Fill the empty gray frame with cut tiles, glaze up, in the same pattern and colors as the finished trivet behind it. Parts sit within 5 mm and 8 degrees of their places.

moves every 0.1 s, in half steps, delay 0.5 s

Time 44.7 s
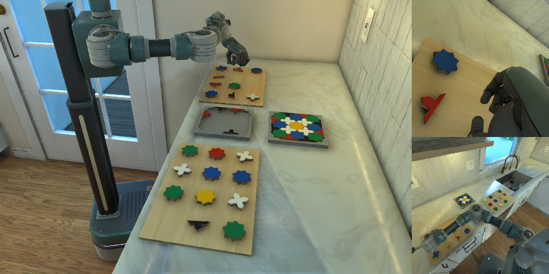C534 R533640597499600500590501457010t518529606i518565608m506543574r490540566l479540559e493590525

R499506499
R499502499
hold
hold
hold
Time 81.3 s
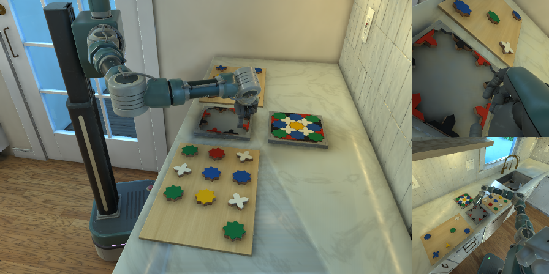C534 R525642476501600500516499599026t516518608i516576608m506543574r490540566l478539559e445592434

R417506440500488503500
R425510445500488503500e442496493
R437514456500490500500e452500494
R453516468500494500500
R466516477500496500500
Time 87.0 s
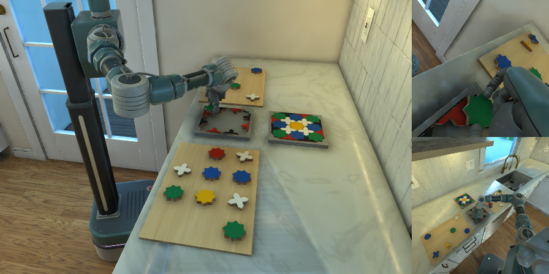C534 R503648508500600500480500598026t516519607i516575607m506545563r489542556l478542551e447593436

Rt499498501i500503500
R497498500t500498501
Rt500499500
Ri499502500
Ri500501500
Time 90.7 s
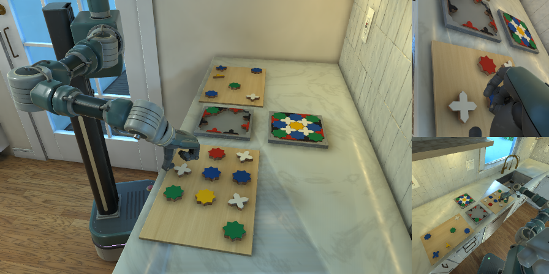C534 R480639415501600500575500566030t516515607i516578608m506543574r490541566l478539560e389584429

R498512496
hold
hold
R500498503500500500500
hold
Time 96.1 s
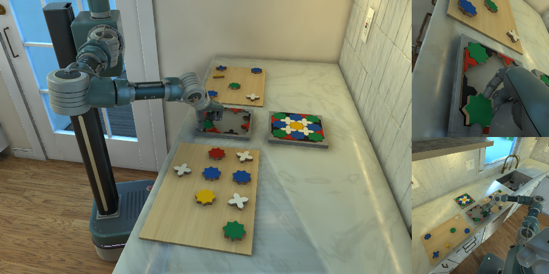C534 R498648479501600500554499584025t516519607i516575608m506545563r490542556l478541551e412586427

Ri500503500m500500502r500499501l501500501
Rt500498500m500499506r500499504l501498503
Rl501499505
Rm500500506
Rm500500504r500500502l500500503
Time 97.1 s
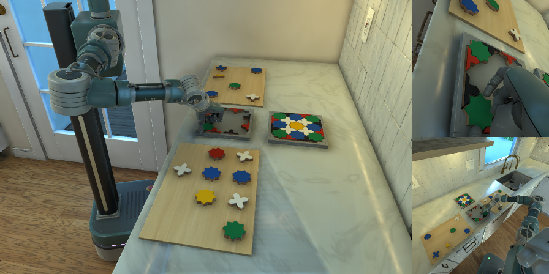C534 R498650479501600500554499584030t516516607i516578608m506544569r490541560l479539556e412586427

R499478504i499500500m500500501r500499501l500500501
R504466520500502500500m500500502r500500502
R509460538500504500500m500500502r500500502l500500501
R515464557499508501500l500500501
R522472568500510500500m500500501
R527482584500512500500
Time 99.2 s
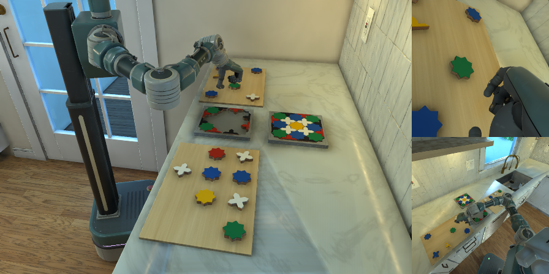C534 R520639543499600500578501563031t516515608i516578608m506544574r490541566l478539559e466595449

R504514522
R498512509
hold
hold
hold
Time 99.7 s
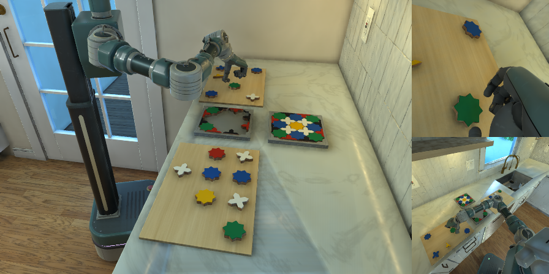C534 R527643562499600500583501555031t516515608i516578608m506544574r490541566l478539559e481598467

R499512501
R500524500500500497500
R500526500
R499520501t500502499i500497500
R499514501t501504499i501495500
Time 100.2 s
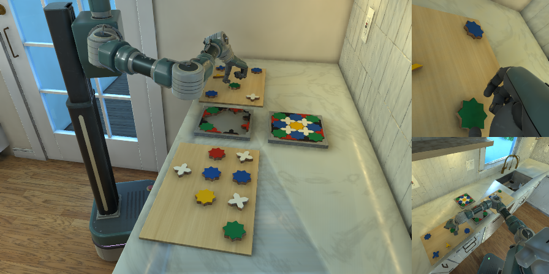C534 R528645564499600501584500555031t516515608i516578608m506544574r490541566l478539559e482599470

R499508501
R499502501t501503500i501495500
Rt500503499i500498499r500500499
R497502503t500505499i500497498m500500497r500500497l501500498
Rt500507498i500495497
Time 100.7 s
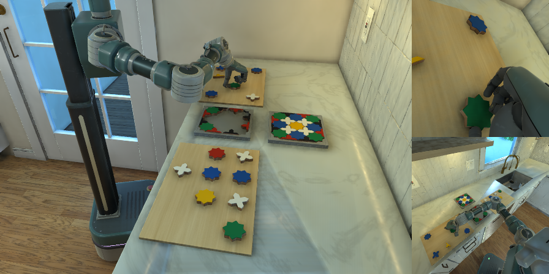C534 R528650563500600501584499555029t516516607i516577608m506544574r490541566l478539559e482601470

Ri501494498m500500497r500500497l501500497
Rm500500497r500500497
R499498501m500500497l501500498
R499492501m500500497r500500497l500500498
R499480499m500500497l500500498
R498462482500504500500m500500497r500500497l500500498
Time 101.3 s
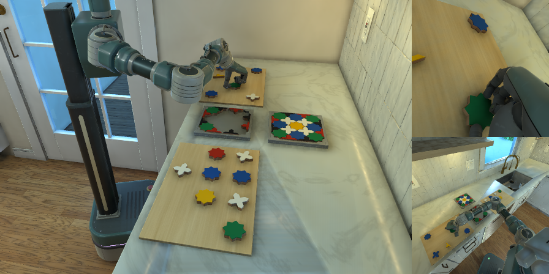C534 R528651563500600501584499555025t516519606i516575607m506544571r490541564l479539558e482602470

R498450460500508500500
R500454438500510500500m500500497r499501497l500501498
R502464423500512500500
R504480409499516501500e456480438
R505490399500518500500m500501499r500501499l500501499
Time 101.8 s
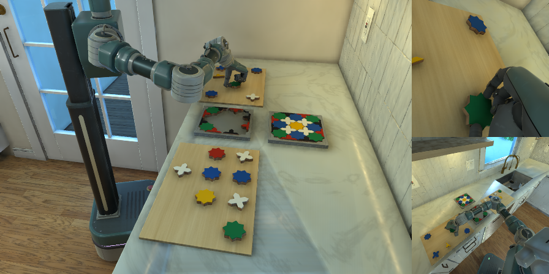C534 R528648563500600501584499554025t516519607i516575607m506544567r491540560l479539554e482601470

R504496392500518500500
R502500391499518501500
R504502392499518501500r500502499l500501499
R505506396500518500500
R504514406499516499500
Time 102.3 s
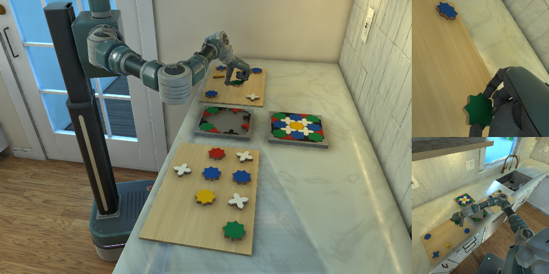C534 R529639543500600501590500544025t516519607i516575607m506544564r490541557l479540552e474596458

R503518422499514499500
R502520442499510501500
R502520459500508500500
R500518479
R497512494
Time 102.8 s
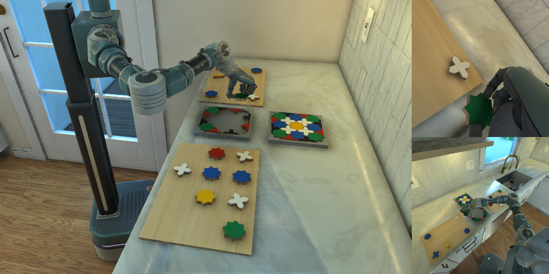C534 R531640514500600501596500529026t516519607i516575607m506545563r490543556l478542551e457595442

R497504503
hold
hold
hold
R499504501
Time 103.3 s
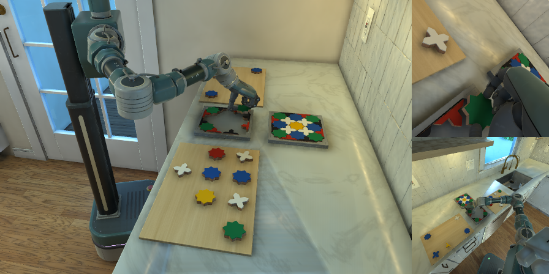C534 R531646502500600501598500522026t516519607i516575607m506545563r490543556l478542550e449595437

R499510501
R499514501
R499514501
R499510501
R496506502t500504499i501495499
R496502502t500501500i500498500
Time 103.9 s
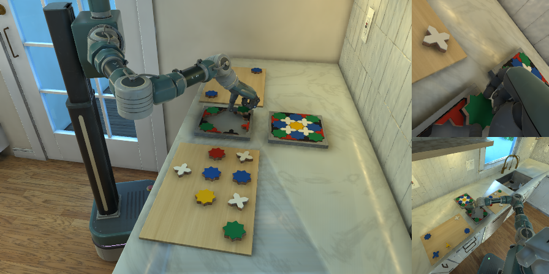C534 R531647502500600501598500522026t516519607i516575607m506545563r490543556l478542550e449595437

Rt500499500i500501500
R499500501t499499500
Rt499498501i500503500
R499500501499498501500t500498501
hold
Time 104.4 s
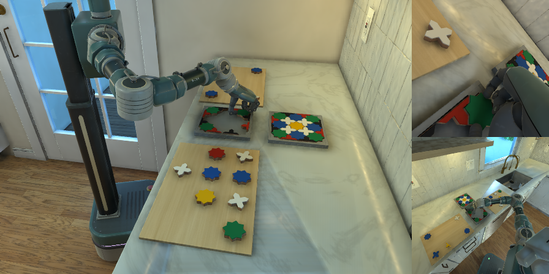C534 R531650502500600501598500522026t516519607i516575608m506545563r490543556l478542550e449596437

R497498503500500500500i499502500
hold
Ri499502500
Ri500500501
Ri500499500
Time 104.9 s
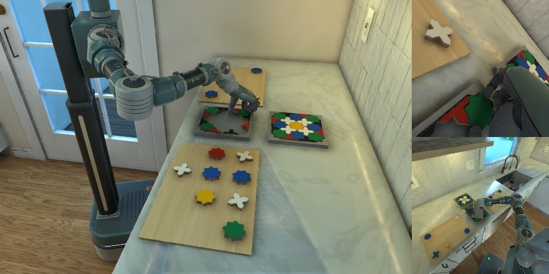C534 R531650502500600500597500523029t516517608i516577607m506545563r490543556l478542550e449596437

R499500501i500499500
R499498501
R499488501
R496476499i500501501m500500501e497486497
R491464483500504500500t500499500m500499505r500499502l500499501
R486456465500508500500m500500506r500498506l501498505
R479460446500512500500m500500506r500498504l501497505
R474470433500514500500m500500506r500498506l501499506
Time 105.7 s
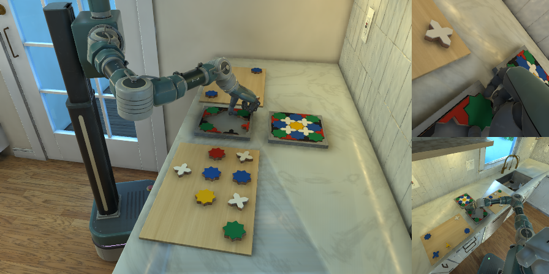C534 R531650502500600500597500523030t516516608i516578607m506545563r490543556l478542550e449596437

R472480418499516499500m500499505r500499505
R469488409499518499500r500499505l500500503
R466494404500520500500r500500502
R466496404500520500500m500500501r500500501l500500501
R467498402499520501500
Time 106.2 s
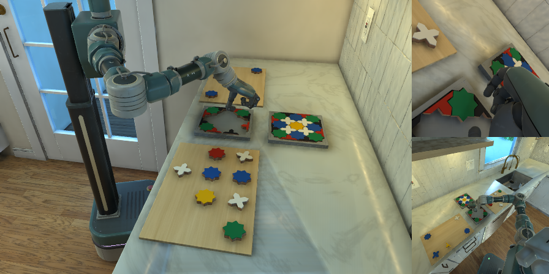C534 R529641495500600500598500517031t516515608i516578608m506544569r490542560l479540554e443592434

R467500402499520501500
R467500402500520500500
R466500404500520500500
R466498404500520500500e445494498
R467498405500520500500
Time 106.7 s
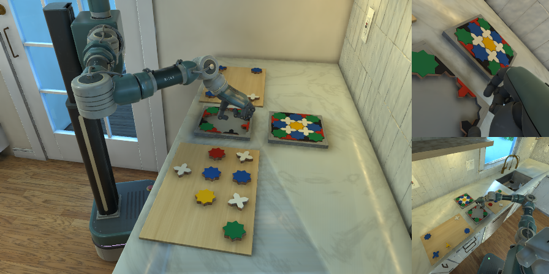C534 R521638471500600500600500501031t516515608i516578608m506543574r490540565l478539559e424589428

R469498404499520499500
R467500402499520499500
R467500402500520500500
R466502404500520500500e473502503
R467504405499520501500
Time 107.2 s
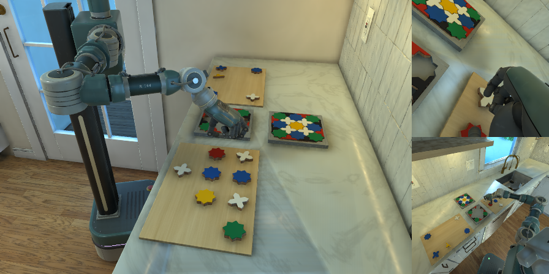C534 R513639445500600500598500483031t516515608i516578608m506543574r490540566l478539559e408586427

R469506407500520500500
R473512416500518500500
R477516430499514499500
R482518448499512499500
R486518462499508501500
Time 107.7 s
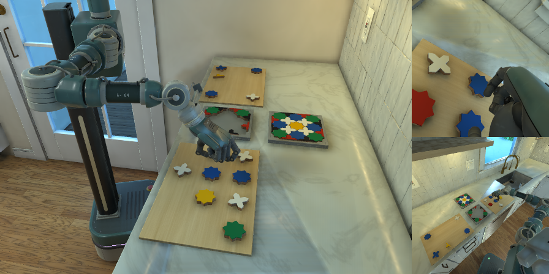C534 R504639418500600500594500465031t516515608i516578608m506543574r490540566l478539559e397584427

R494514483499504501500
R497512497
R500506503
hold
hold
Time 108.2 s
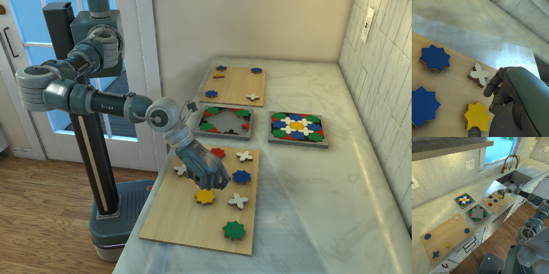C534 R497642398501600500587499451031t516515608i516578608m506543574r490540566l478539559e394583428

hold
hold
hold
R502498504
hold
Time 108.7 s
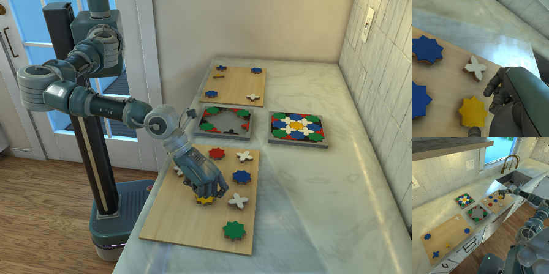C534 R496645395500600499586500450031t516515608i516578608m506543574r490540566l478539559e395583428

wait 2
R499510501
R499522501
R499526501500502500500
R499520501t500502499i500498500
R500512503t500504499i500495500
R500508503t500504499
Rt501505499i501495499
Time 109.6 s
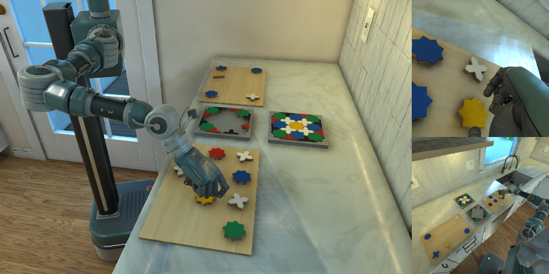C534 R497646395500600499587500450031t516515608i516578608m506543574r490540566l478539559e395583428

R499502501t500502499i500498499
Rt500504499i501496498m500500498r500500498l501500499
Rt500507499i501494498m500500497r500500497l501500497
Rm500500497
Ri501493498m500500497r500500497
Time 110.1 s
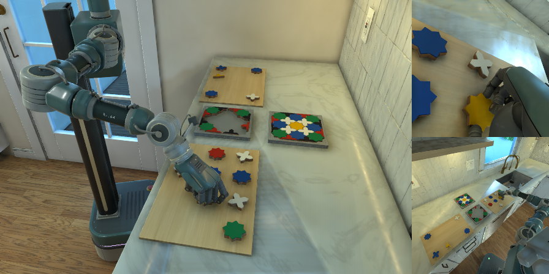C534 R497650395500600499586500449026t516518607i516575608m506543574r490540566l478539559e396584428

R500498503m500500497r500500497l500500498
R500492503m500500497l500500498
R500480506m500500497r500500497l500501498
R501462523
R503450544t500507498m500500497r500501497l500501498e487502502
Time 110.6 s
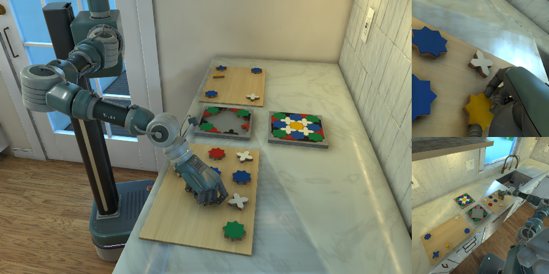C534 R497651395500600500586500449025t517519607i516575608m506543572r490540563l479539557e396584428

R509452565e494506500
R512464579m500500497l500501498
R517478594500502500500m500501498r499501499
R518490605
R519494612
